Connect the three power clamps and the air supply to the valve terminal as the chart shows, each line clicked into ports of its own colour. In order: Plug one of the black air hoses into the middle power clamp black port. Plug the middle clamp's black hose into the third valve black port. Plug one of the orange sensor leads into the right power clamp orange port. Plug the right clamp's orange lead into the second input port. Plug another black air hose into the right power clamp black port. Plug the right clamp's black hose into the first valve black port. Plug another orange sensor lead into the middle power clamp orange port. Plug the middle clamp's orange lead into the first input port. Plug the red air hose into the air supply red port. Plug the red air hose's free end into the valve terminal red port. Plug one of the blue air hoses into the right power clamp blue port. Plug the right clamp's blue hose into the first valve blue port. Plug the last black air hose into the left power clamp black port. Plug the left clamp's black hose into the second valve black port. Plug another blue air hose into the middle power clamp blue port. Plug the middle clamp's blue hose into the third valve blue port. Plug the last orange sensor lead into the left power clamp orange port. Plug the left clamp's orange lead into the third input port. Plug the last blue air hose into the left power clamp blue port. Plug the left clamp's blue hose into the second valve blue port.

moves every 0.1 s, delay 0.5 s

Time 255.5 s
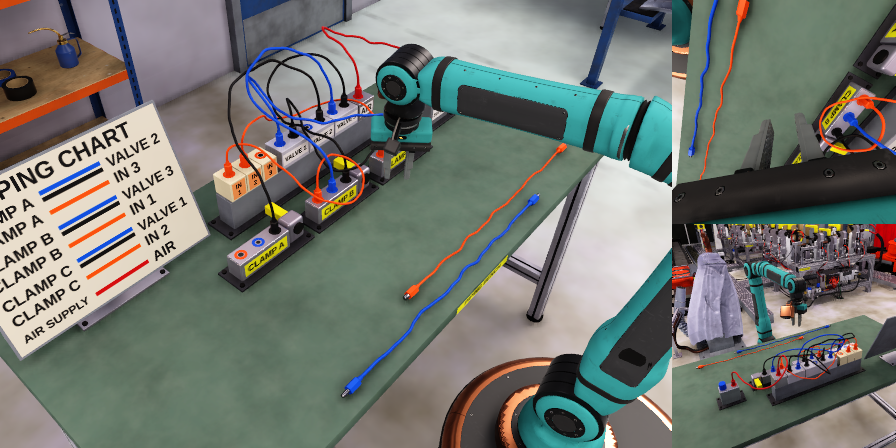C542 R528682483500600505401500511029

R509527460485520507500
R508528459486520508500
R508531461487519508500
R508534464488517508500
R507534471490514507500
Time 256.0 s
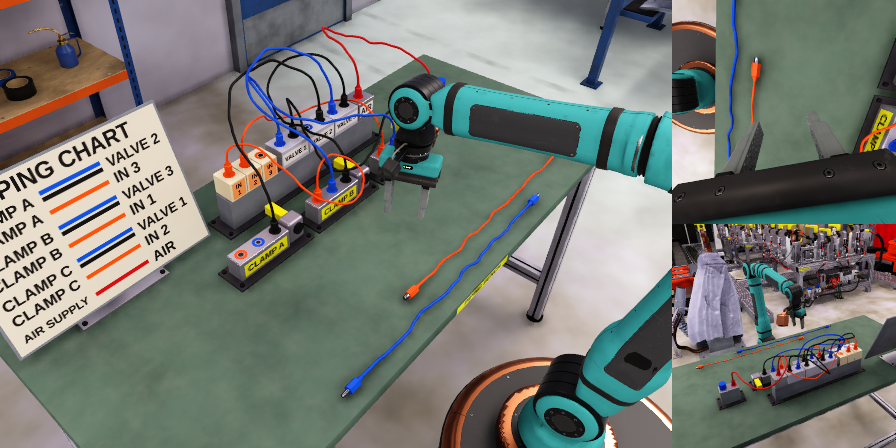C542 R532693467494598484407500537055

R505528479493510505500
R503519488496506503500
R502510494
hold
hold
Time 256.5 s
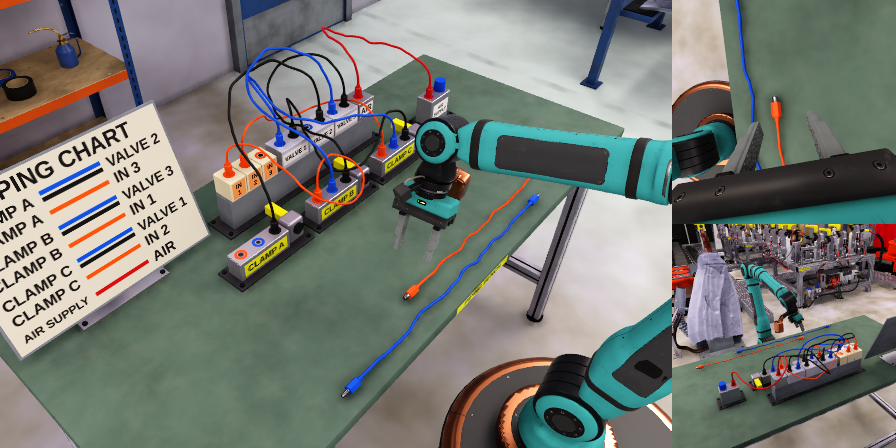C542 R535706451477592469420500560055

hold
hold
hold
R500503500500500500469
R500508501
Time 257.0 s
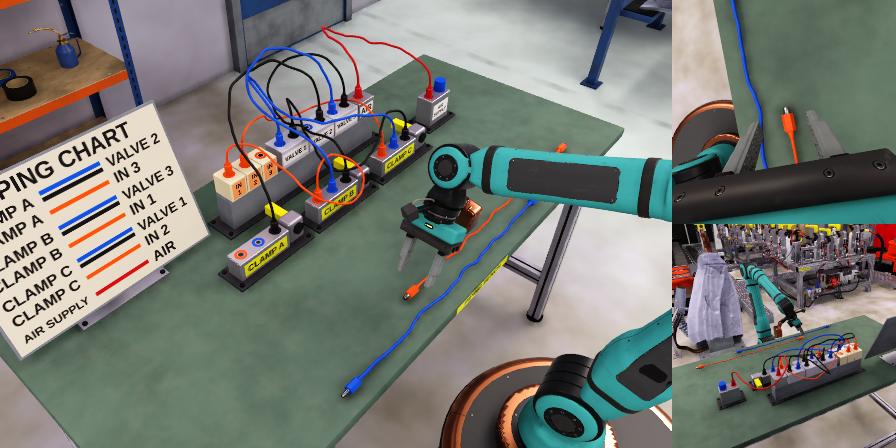C542 R536712447472590467425501566055

R501514502
R501517502
R501518501
R501517500
R501515500
R501514499
R501510500
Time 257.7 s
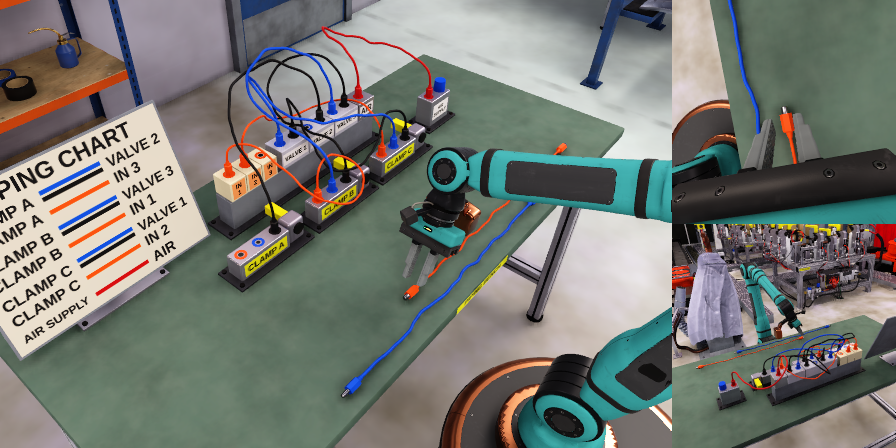C542 R536716448472590467425501566024

R500507500
hold
hold
R501499499
R501499499501500501476
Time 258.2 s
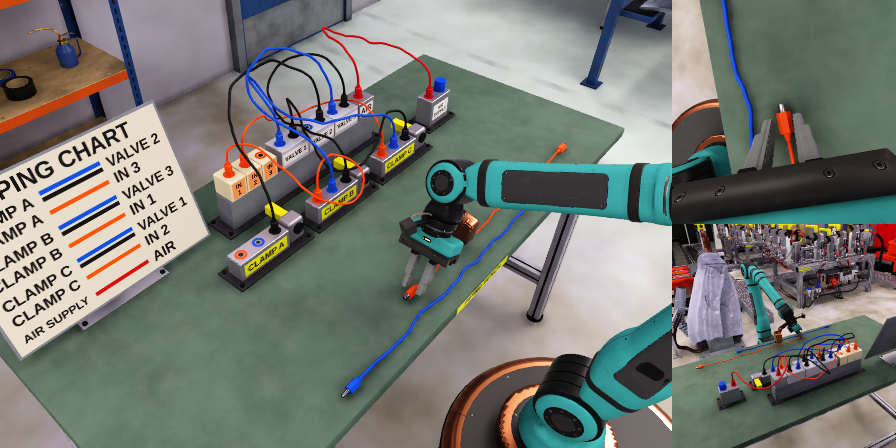C542 R536723448472590467425501566024

hold
hold
R501499499500500500500
hold
hold
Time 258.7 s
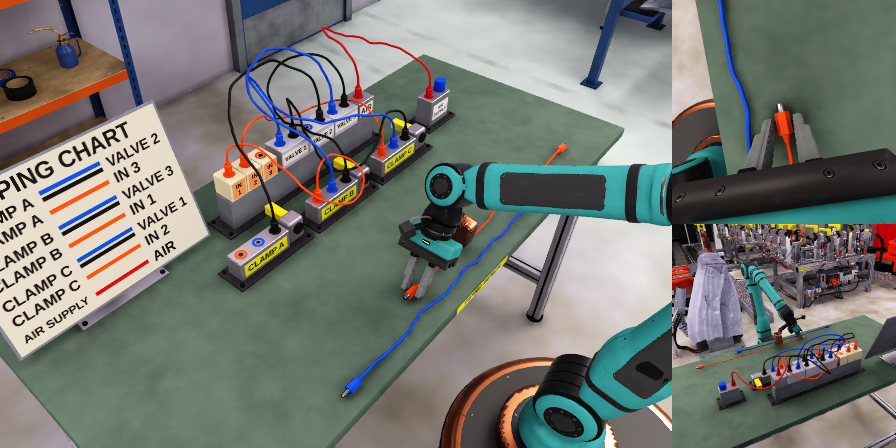C542 R536724448471590467425500566017

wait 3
R501500500
hold
hold
R498492500501499499500
R495485500503496498500
R487476500506492495500
R480472500509487493500
R474474500512484491500
R471479500513482491500
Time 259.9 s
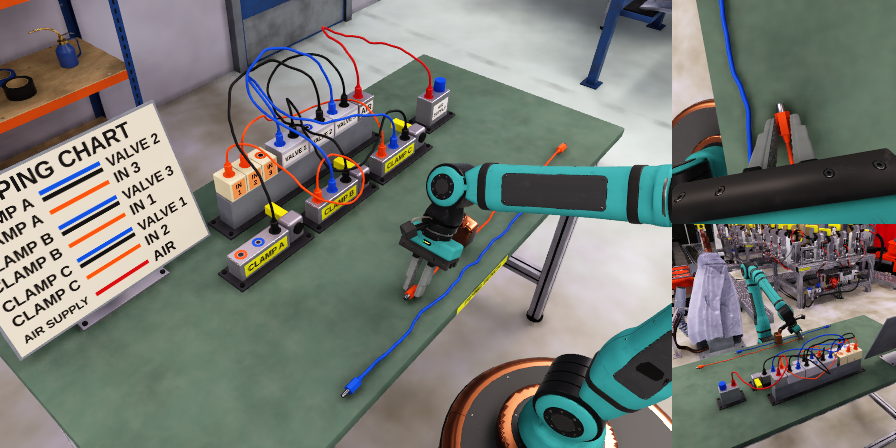C542 R536723448471590467425500566017

R469485500514481492500
R469488500515481493500
R469489501516481494500
R470489500516482494500
R470489500516482495500
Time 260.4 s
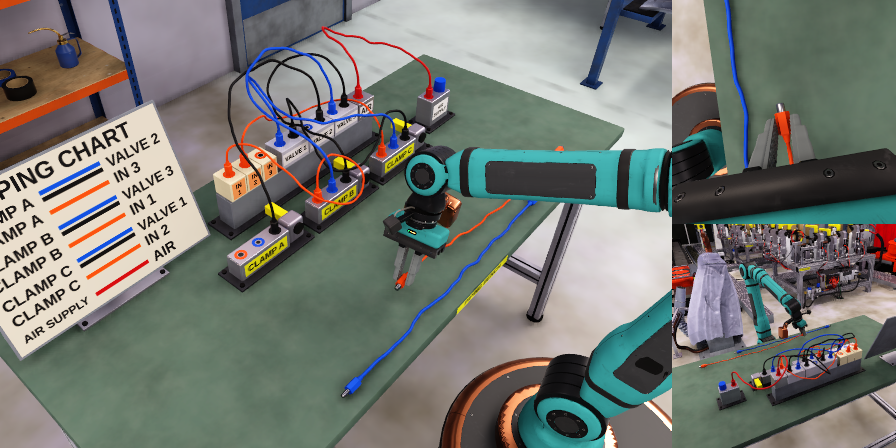C542 R528714449485596475415500552017

R470489500516481496500
R470489500517481497500
R470489501517481498500
R470489501517481499500
R470490501517481500500
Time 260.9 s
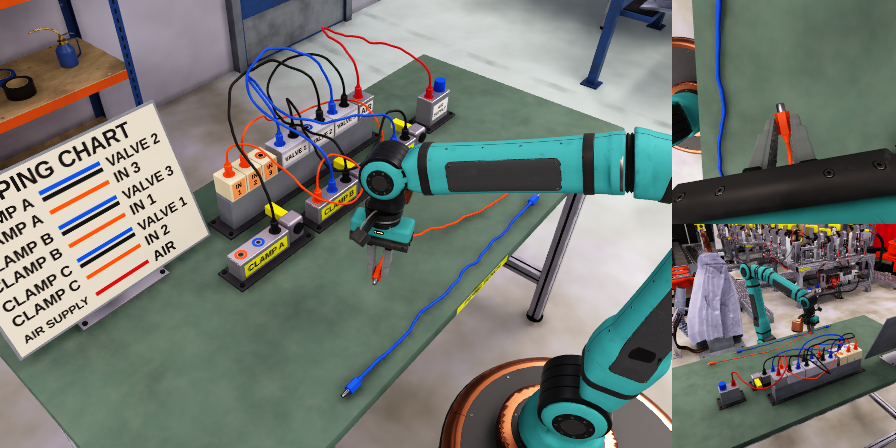C542 R515710449499600495404500528017

R470489501517481501500
R470489500517482502500
R470489501517481502500
R470489501517481503500
R470489501517481504500
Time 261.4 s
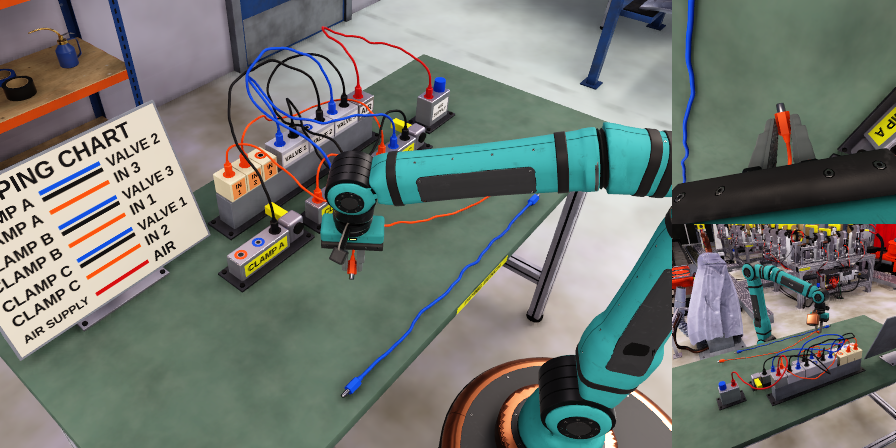C542 R503706449500598519400500501017

R471489501516481505500
R470489500516481507500
R470489501516481507500
R470489501516481508500
R471489501515481509500
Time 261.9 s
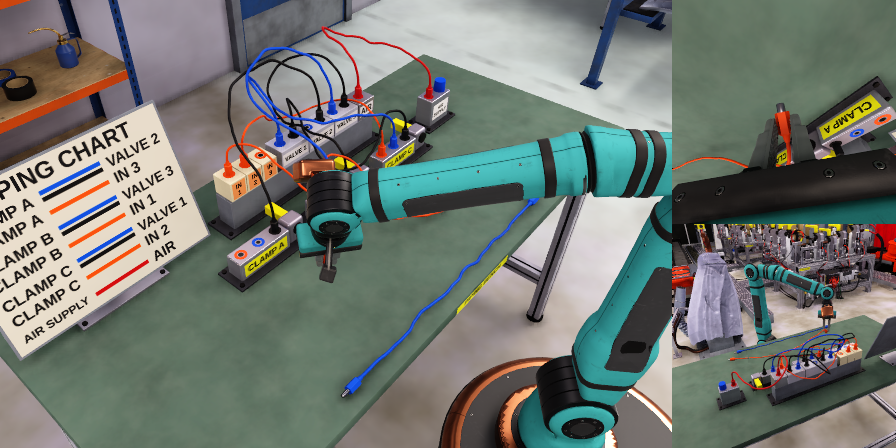C542 R490702450490591540403501475017

R471489501515481510500
R471489501514481511500
R470490502514482512500
R469492505514482513500
R466496511515484514500
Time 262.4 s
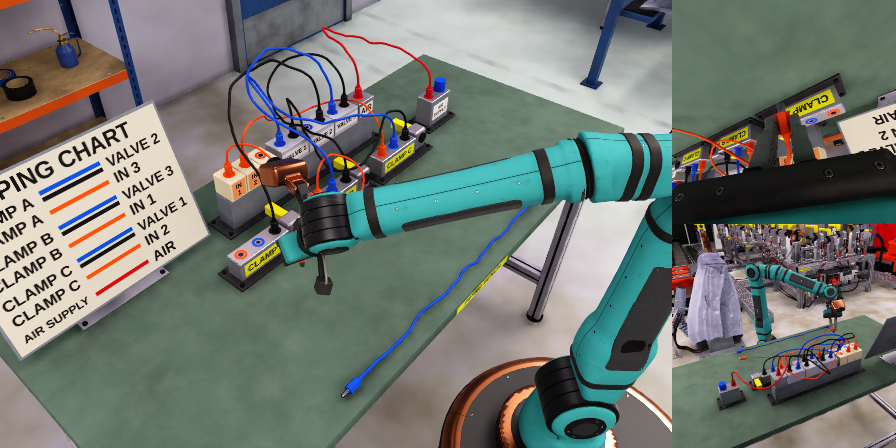C542 R478698450470579554413501451017

R462503517515487515500
R460510524513491514500
R461515527510494512500
R469515525506497508500
R479511520504499505500
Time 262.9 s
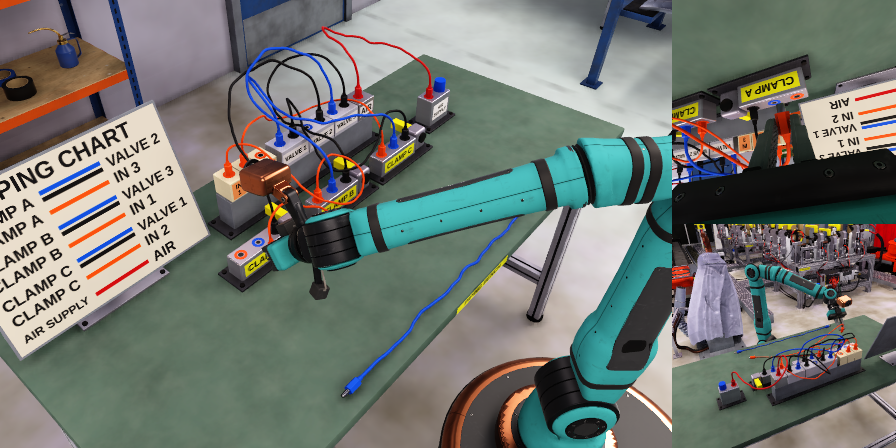C542 R465695451445560558428500431017

R490505511
hold
R500499502
hold
hold
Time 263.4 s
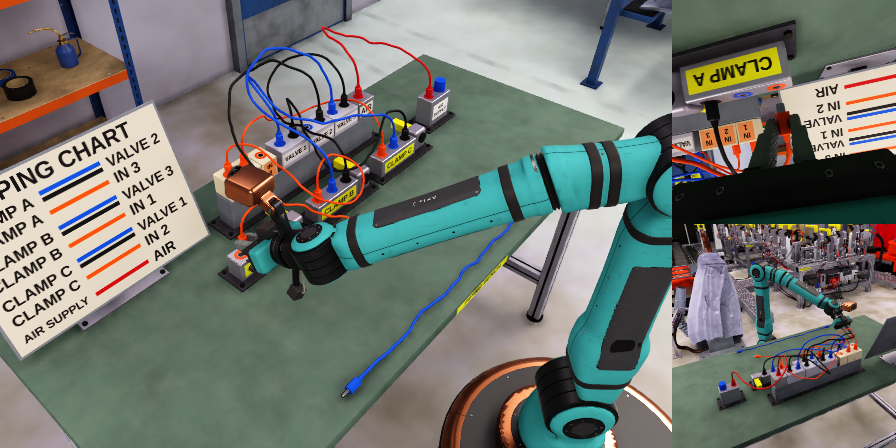C542 R450700461432544559434500425017

hold
hold
R502498500
hold
hold
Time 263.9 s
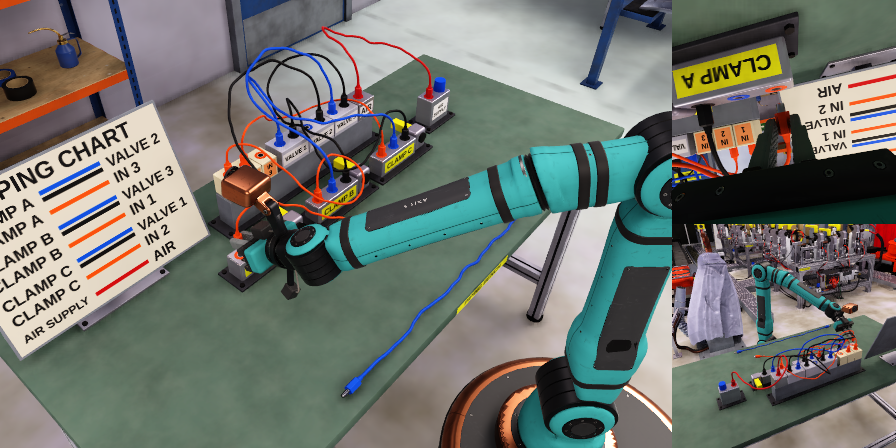C542 R449700462432542560434500425017

R502505501
R501511501
R501514501
R501511500
R502508500
R502506500
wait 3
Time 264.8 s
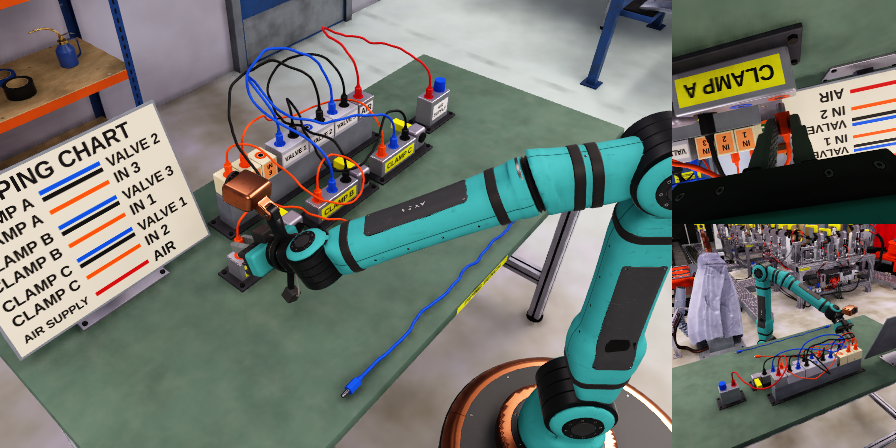C542 R449704462432542560434500425017

R501503500
R501506500
R501509500
R501510500
R501510500
hold
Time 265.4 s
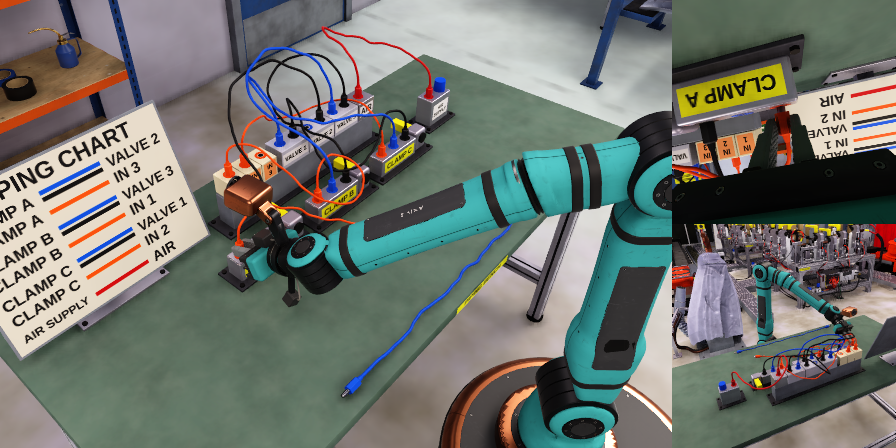C542 R449706462432542560434500425017

hold
hold
R501501501
R501497501
hold
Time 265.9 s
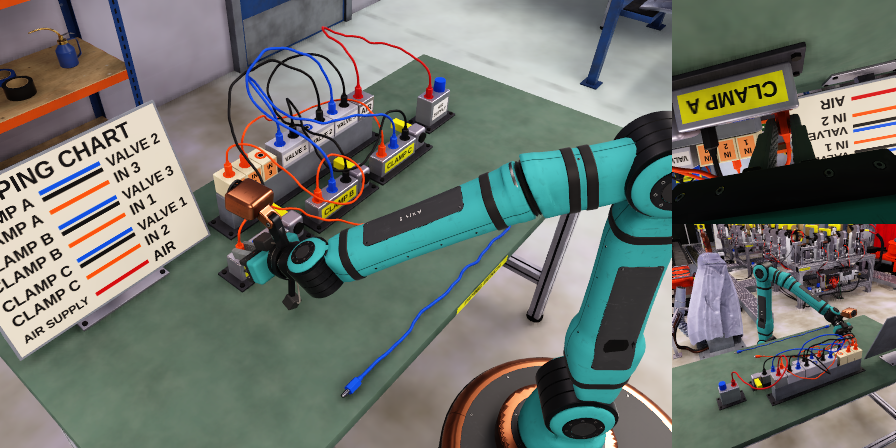C542 R449708462431541560434500425017

hold
R502496500
hold
hold
R502496500500500501515
R502496500500500501511
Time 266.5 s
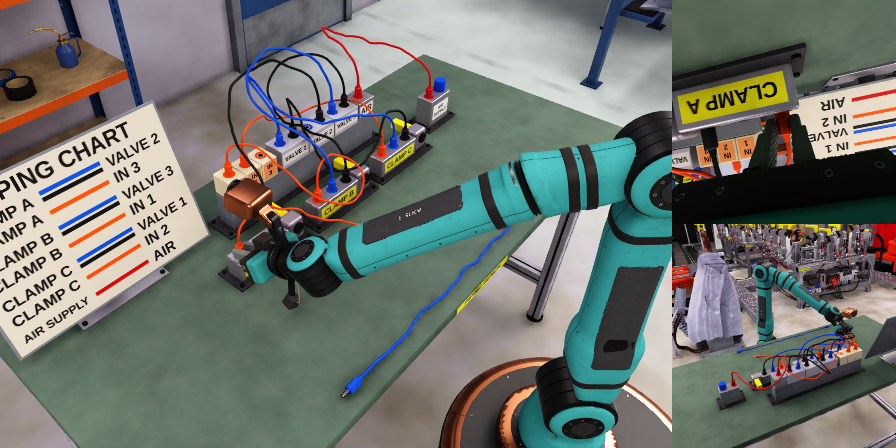C542 R449708462432543560434500425017

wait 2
R501499499
R505494496
R510487492500500499500
R520474484499500498500
R529463478497500496500
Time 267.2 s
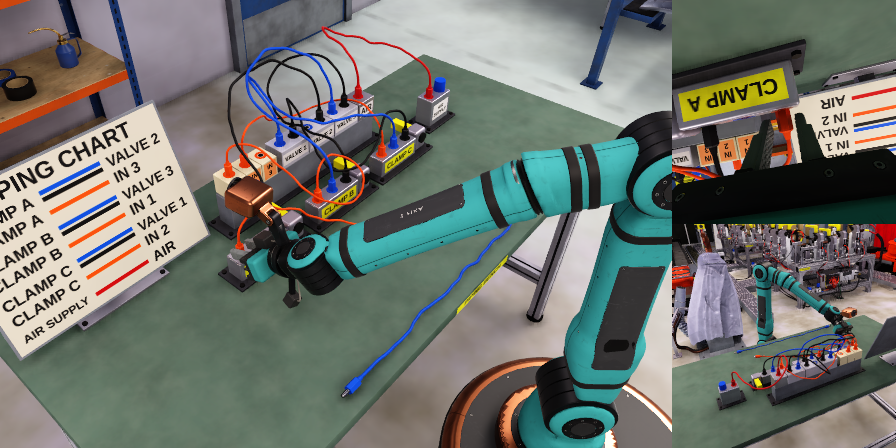C542 R449707462432542559434500425028

R538455474494499493500
R544454475491498490500
R550462485488495486500
R554473497487492484500
R556486511486489483500
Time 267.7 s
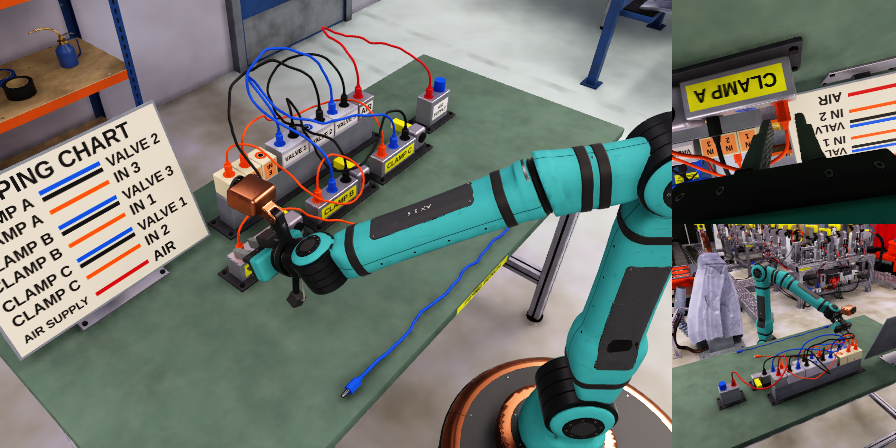C542 R454701458433544559434500425028

R556496521487487483500
R556503528488485483500
R556506531489484483500
R557508533490484483500
R557508533491484483500
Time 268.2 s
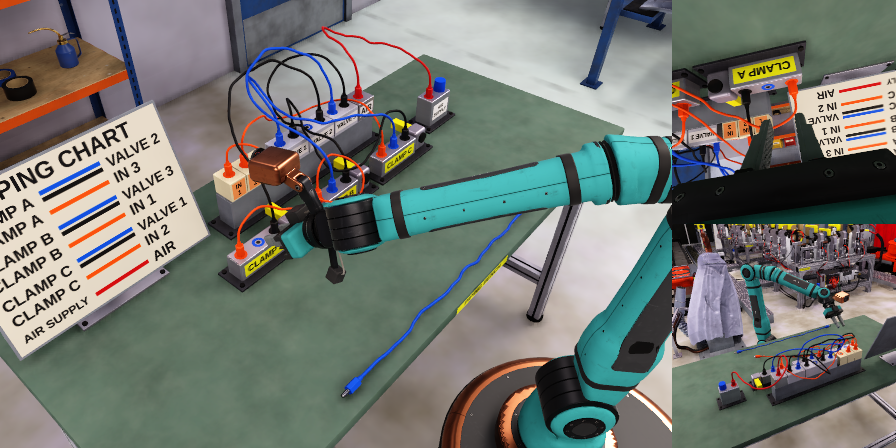C542 R473688454439564547440501420028

R556509533492485482500
R556509534493485481500
R556510534494485481500
R557510535494484480500
R557509534495485480500
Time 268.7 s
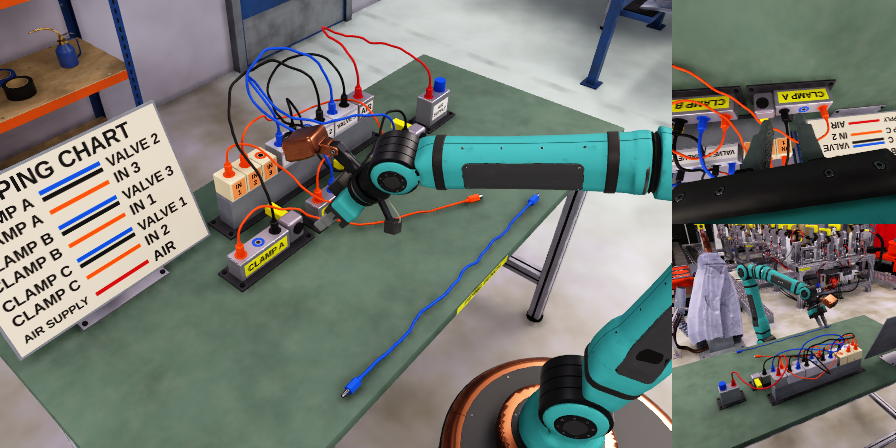C542 R496690466449583524458500409028

R558508535496485480500
R558507535497485479500
R558507535498485479527
R557507535499485478500
R558506535500485479500
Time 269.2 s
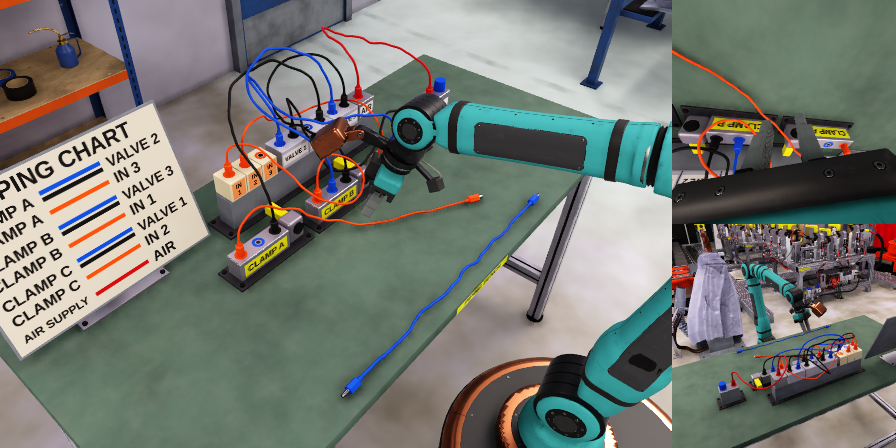C542 R518694480469595506478499402028

R558506536501485479500
R558506536502485479500
R558506536503484478500
R557507535504484478500
R557511535505485478500
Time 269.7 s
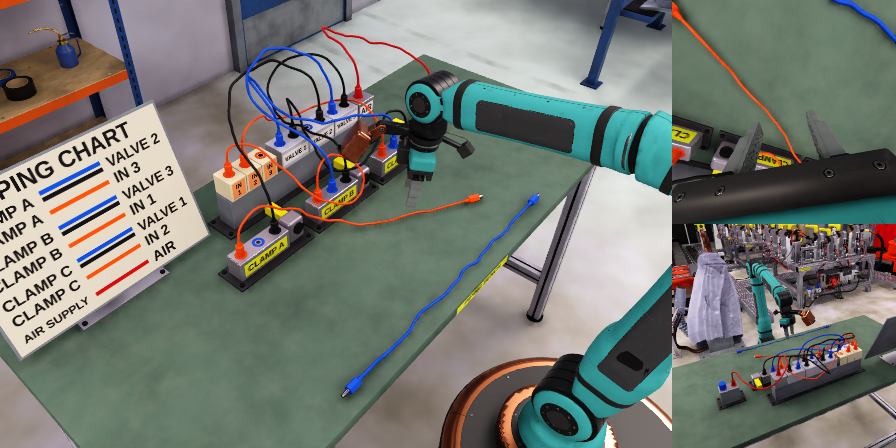C542 R541697494495600500499500400055

R555516534505485479500
R549523530505486481500
R541529526505488484500
R529527518505491488500
R519522512504494492500
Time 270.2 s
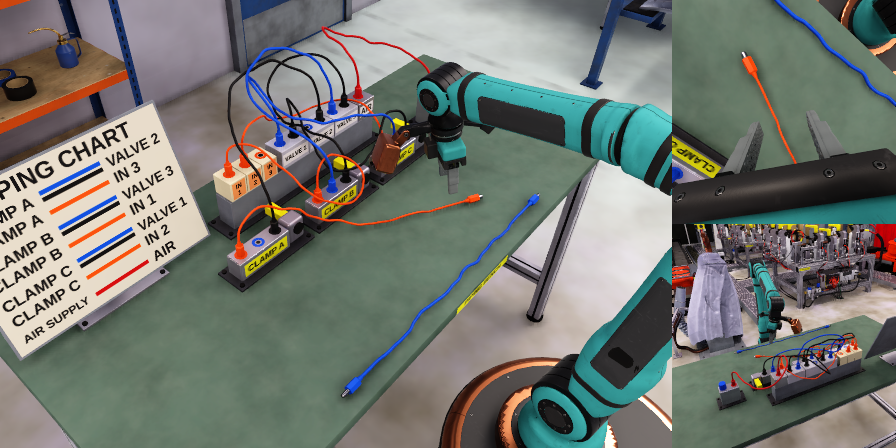C542 R563701509522597504521500402055

R509512506
R504506502
hold
hold
hold
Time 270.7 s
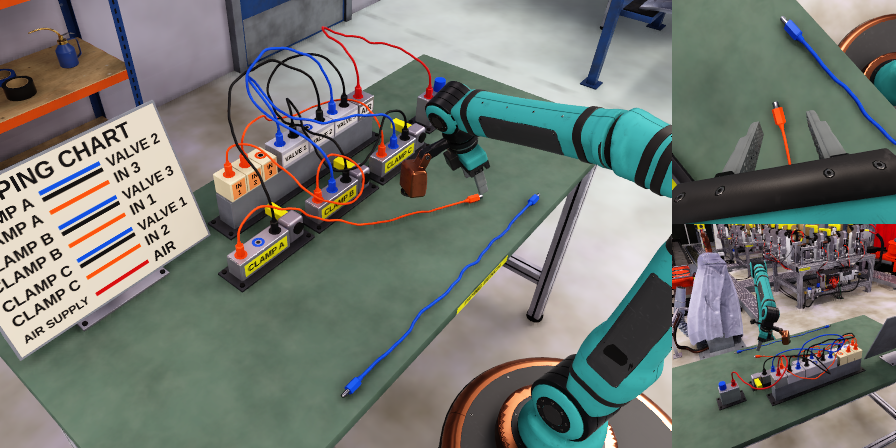C542 R579711519539591514536499407055

hold
hold
R500499499
hold
R500500499
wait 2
R498503501500500500469
R497507502500499500500
R496513504500498500500
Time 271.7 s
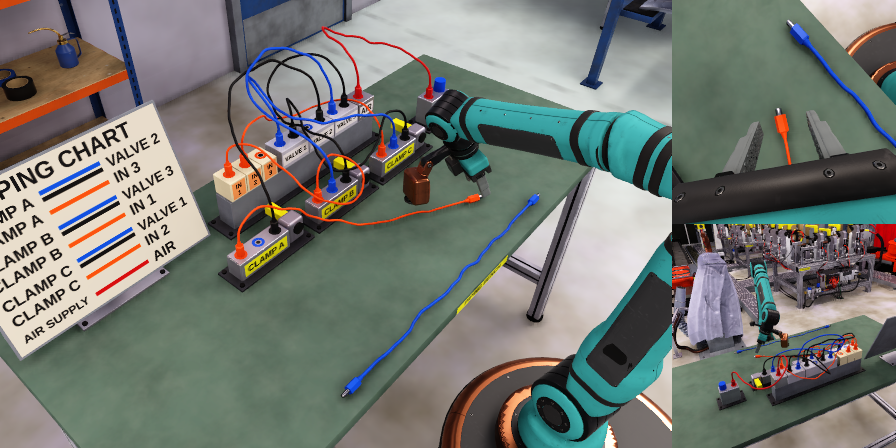C542 R580712519541590516537500407055

R496517504
R498519502
R499518501
R500515500
R500513499
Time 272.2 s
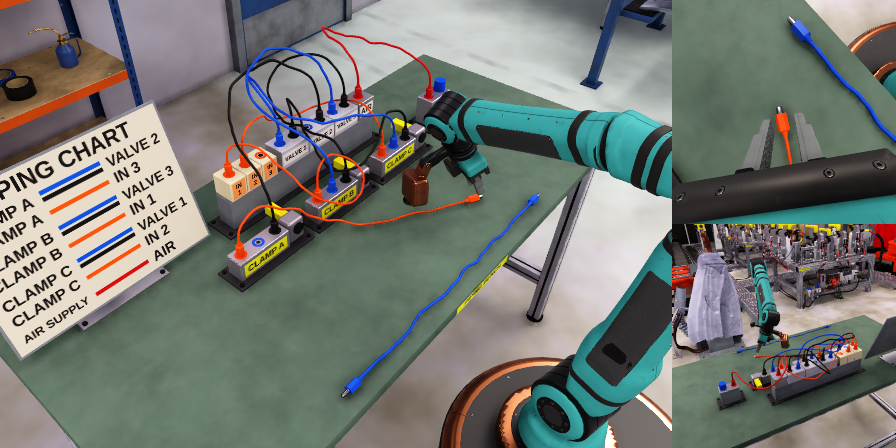C542 R579715520541590516537500407024

R500510499
R501506499
hold
hold
R500500499
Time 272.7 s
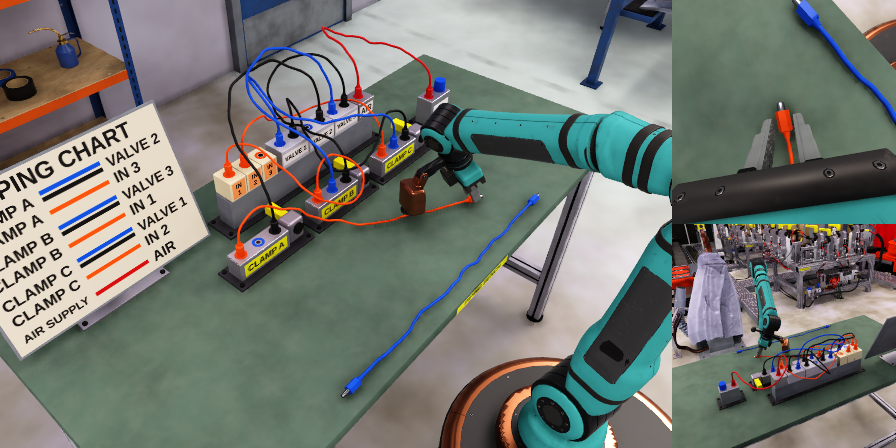C542 R578722521541590517538500408024

R500500499500500500476
hold
hold
hold
hold
hold
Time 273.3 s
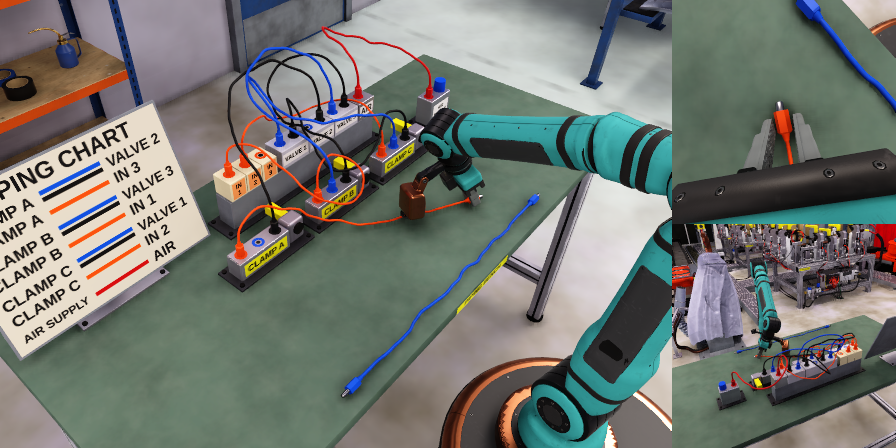C542 R578724521540590517538500408024

R498492499500500501500
R495482499499502503500
R487466498498505506500
R480454497497508509500
R470446496496511513500
R464443494495513516500
R460444494495515518500
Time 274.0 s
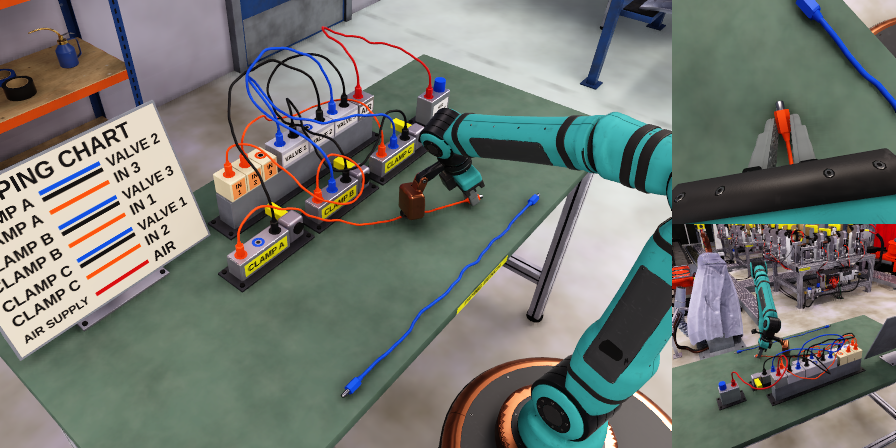C542 R577722521540590516538500408017

R459446494496515518500
R459448494496516519500
R458448494497516519500
R458448493498516520500
R458448493499516520500
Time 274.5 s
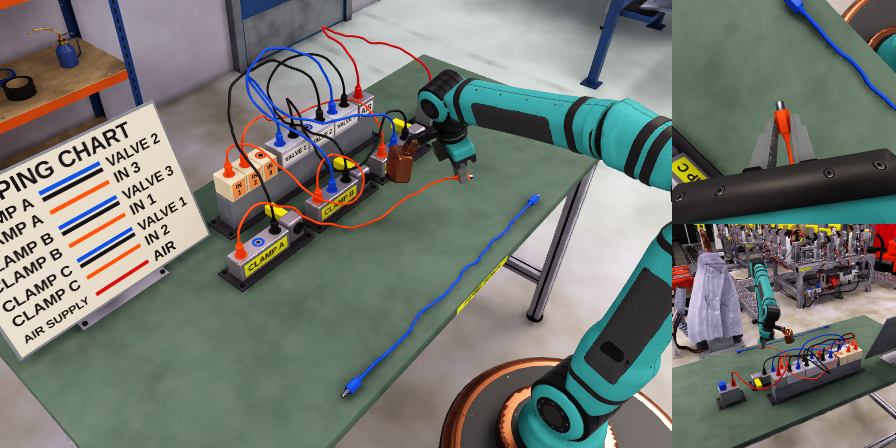C542 R566702519525597507524500403017

R458449493500515520500
R458449494501515520500
R457450494502515520500
R457450494503516519500
R456453493504516520500
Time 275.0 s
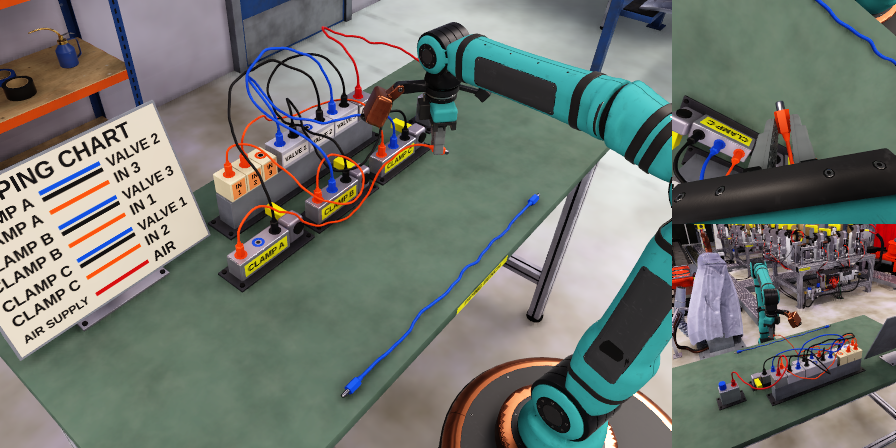C542 R549682517500600500502500400017

R454457493504516519500
R450466492505516520500
R446474492506516519500
R442483492507516519500
R439489491508516519500
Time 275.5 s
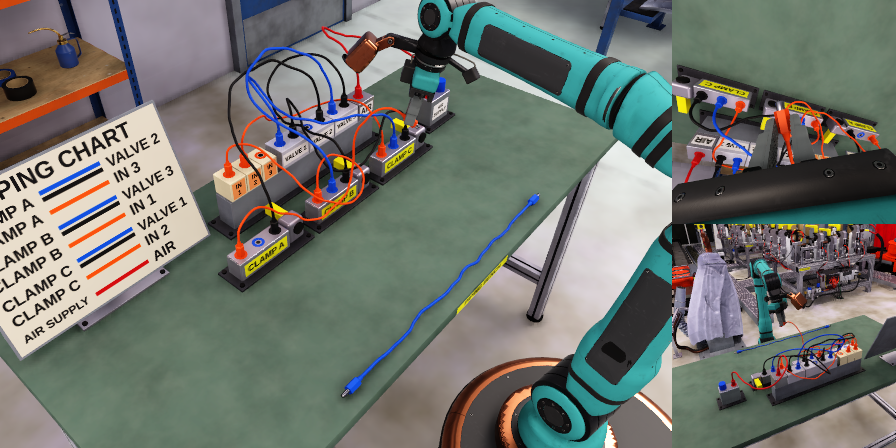C542 R532662515474596505480500402017

R437495491509515519500
R435498491510515518500
R435501491511515517500
R436503491512516517500
R439509492512516517500
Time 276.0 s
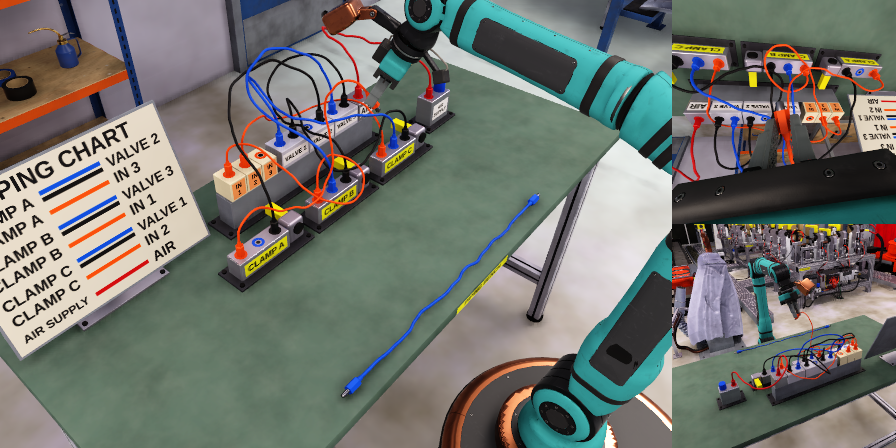C542 R510652512454586521459500409017

R442515494513515517500
R448525499513512516500
R453533505513510515500
R458540512512507513500
R461545519511505511500
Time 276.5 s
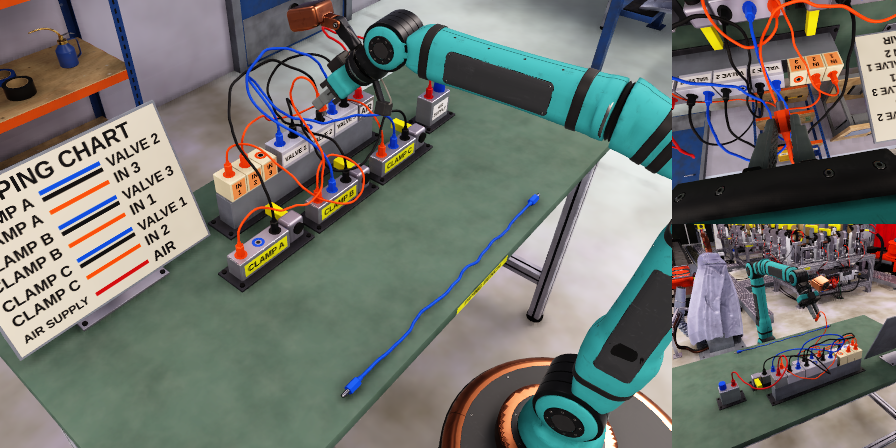C542 R484652509443569544439500420017

R464547524508502508500
R469544526506501506500
R476534522
R484524516
R491514509501500501500
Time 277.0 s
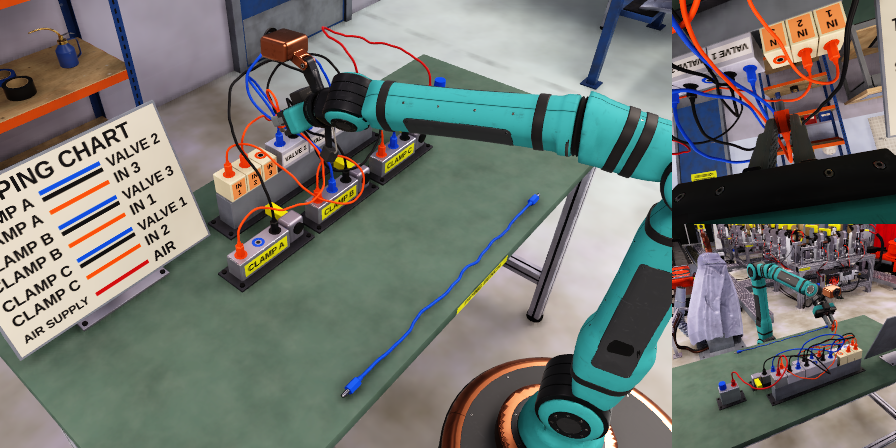C542 R465665512439548563428500430017

R497506505
hold
hold
hold
hold
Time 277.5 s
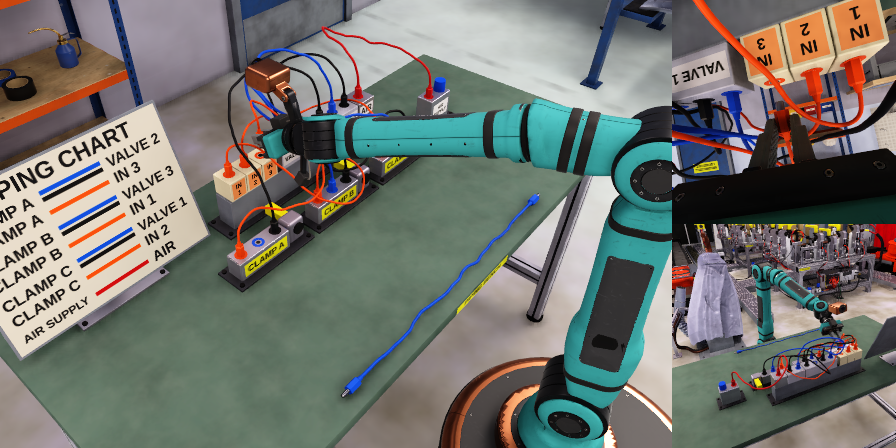C542 R455679520437542565428500431017

hold
hold
R502497500
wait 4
R501507500
R501514500
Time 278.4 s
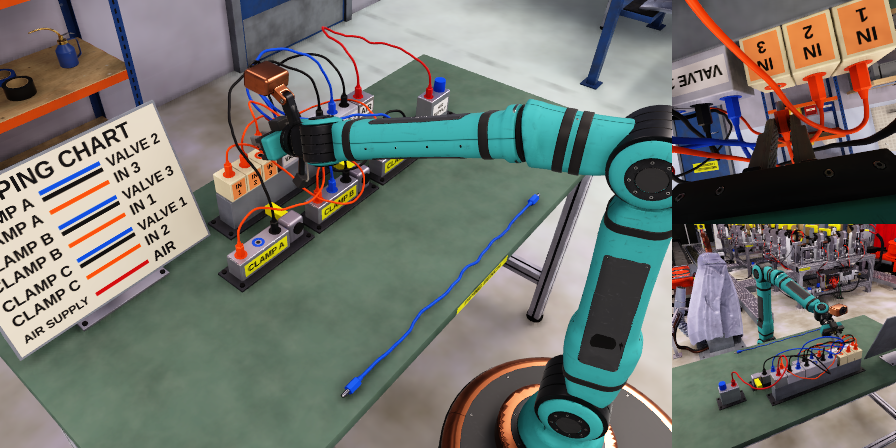C542 R455680521437542566428500431017

R501516500
R501513500
R501508500
R501506500
hold
hold
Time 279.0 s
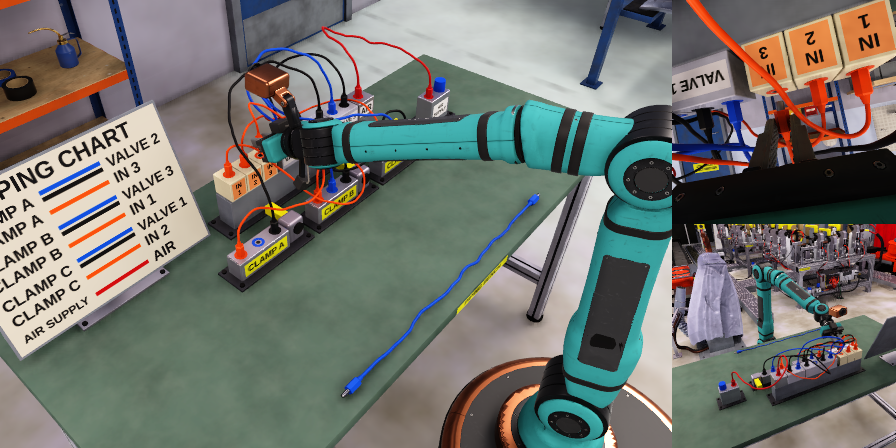C542 R455683521437541566428500431017

hold
R501504500
R501507500
R501510500
R501511500
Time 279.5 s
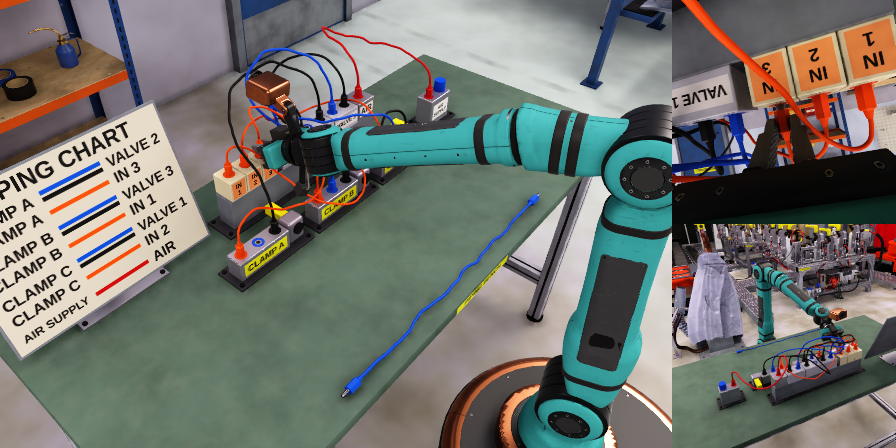C542 R455686521437541566428500431017

R501511500
hold
hold
hold
R501502500
R501499500
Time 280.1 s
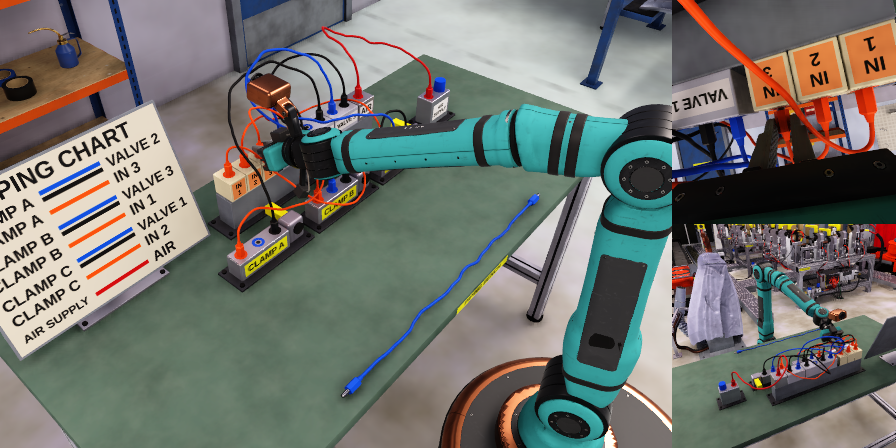C542 R455687521436540566428500431017

R501498500
hold
hold
hold
R502498500500500500515
R502498500500500500511
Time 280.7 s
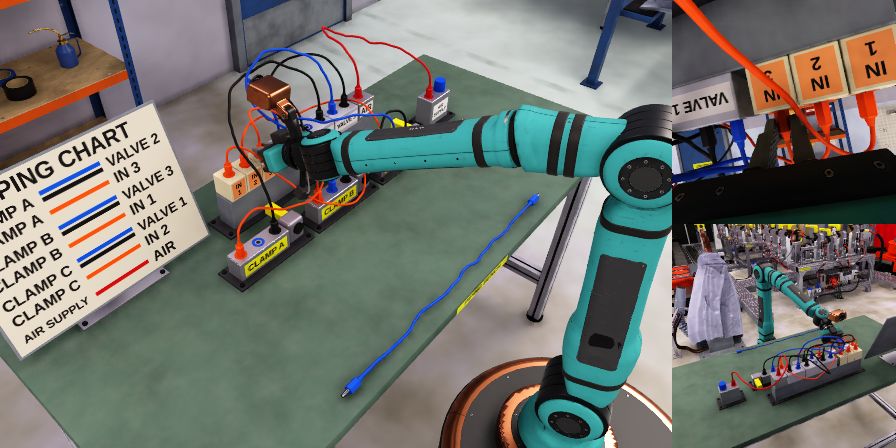C542 R455687521437541566428500431017

hold
hold
R501497499
R504492496
R508485492
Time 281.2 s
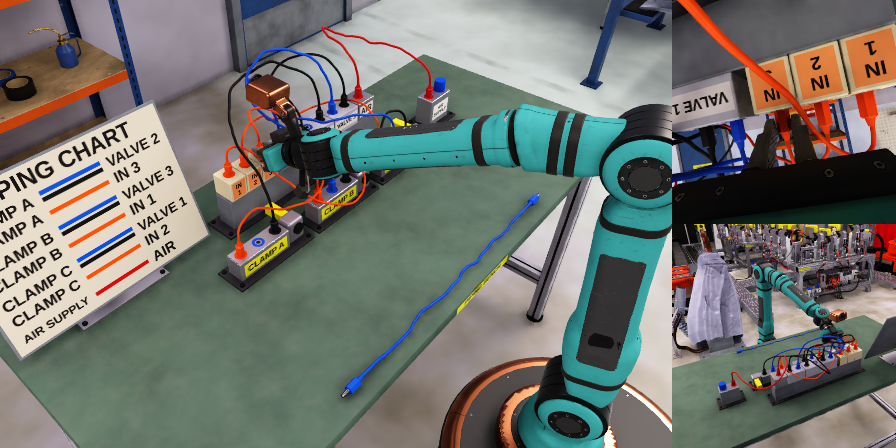C542 R455687521437542566428500431031

R516471484499500499500
R523459477497500498500
R529449471495500496500
R531446467492501493500
R532449463489502490500
R531456459485504487500
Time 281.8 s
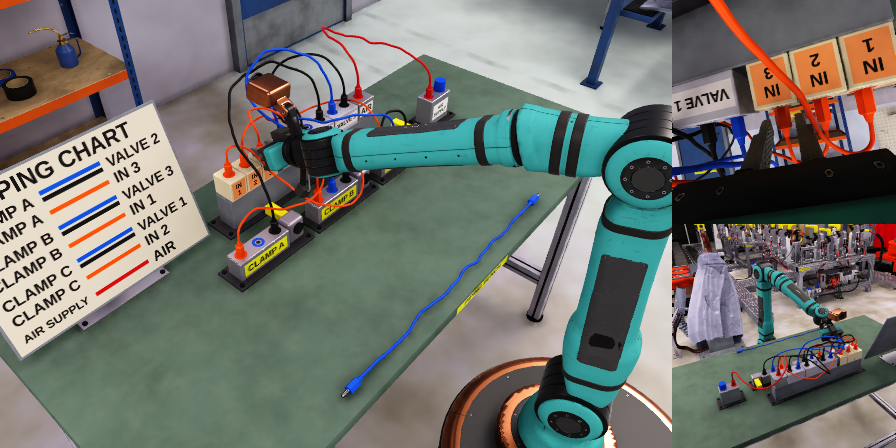C542 R456685519437542566428500431028

R528470454483508486500
R525485452483511486500
R521501451484515487500
R519511451485517489500
R517518451485518490500
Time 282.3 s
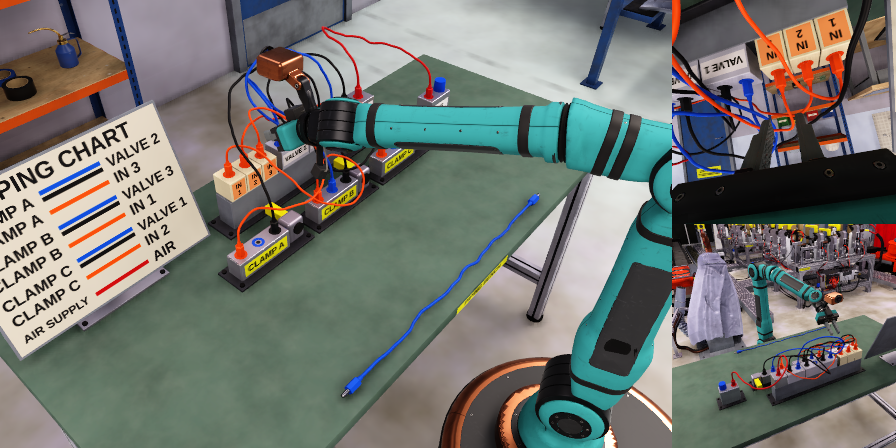C542 R467666508442552562427500432028

R516520452485519491500
R515522452484519491500
R515522452484519492500
R515522452483519493500
R516521452483519494500
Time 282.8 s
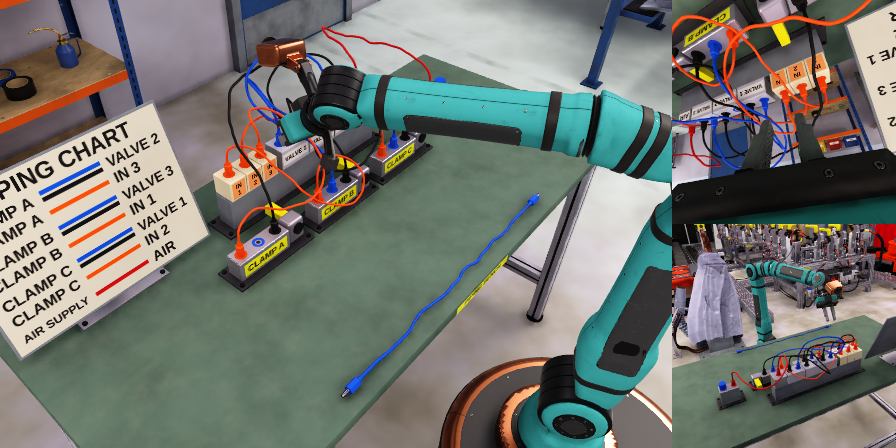C542 R477662488463574556416499445028

R516522452483520495500
R516522452483520496500
R515522452483520497500
R515522453483519498500
R515522453483519499500
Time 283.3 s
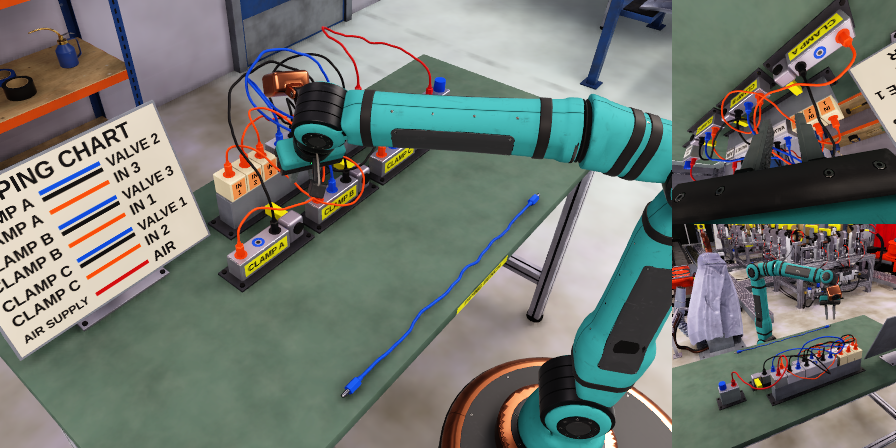C542 R482671469485588544405499468028

R516522453482519499500
R516522453482519500500
R516522452482519501527
R515522452483519503500
R516522452483520504500
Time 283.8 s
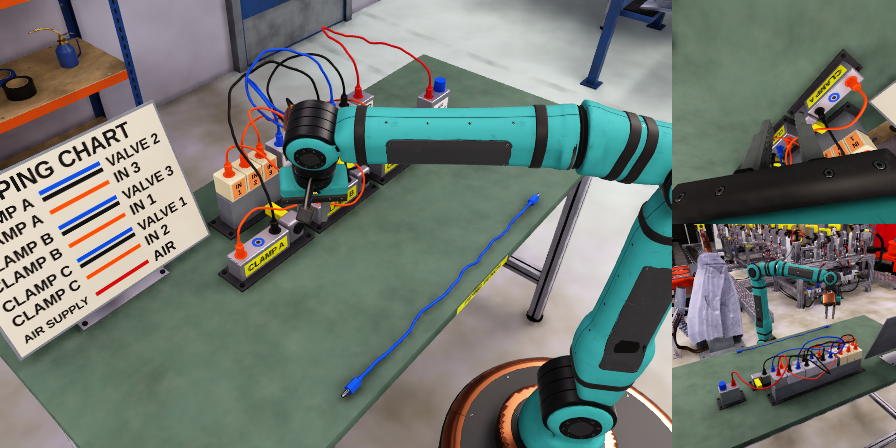C542 R488680449498597525400499494028

R515522453483520504500
R516522453483520505500
R515522453484519506500
R516523452484519507500
R516524453485519508500
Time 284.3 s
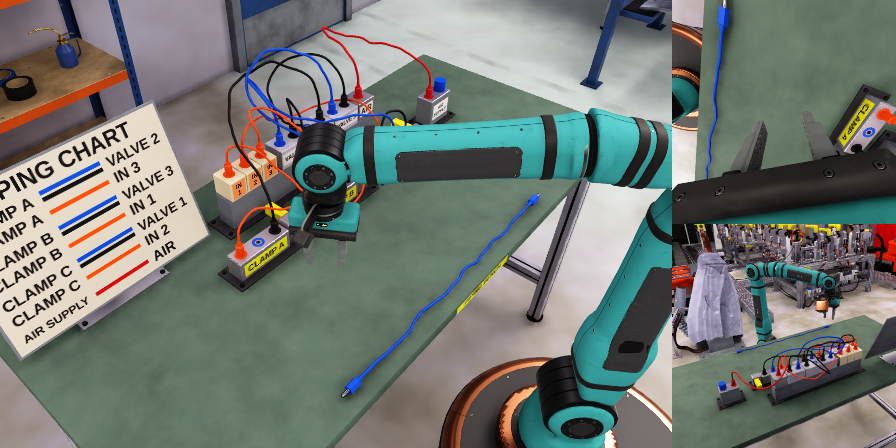C542 R494689430500600501402499520055

R515526453485519508500
R514530457487518508500
R512533463488516508500
R510530473491512506500
R507523482494508505500
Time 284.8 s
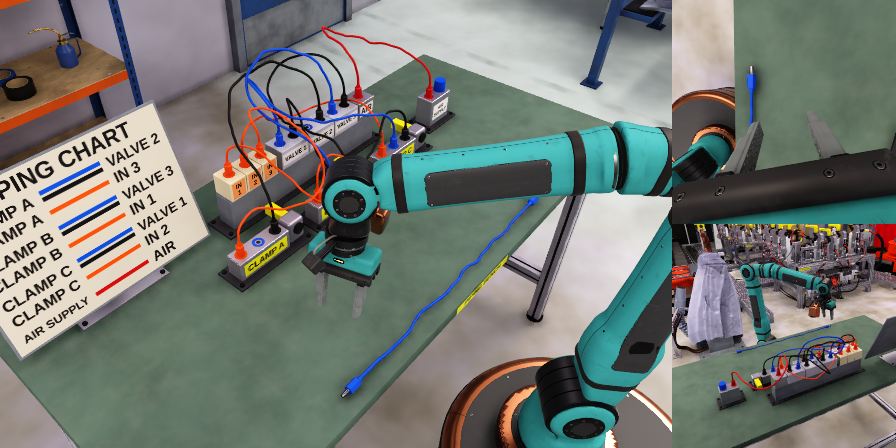C542 R500698411489597479411500545055

R504514491
hold
hold
hold
hold
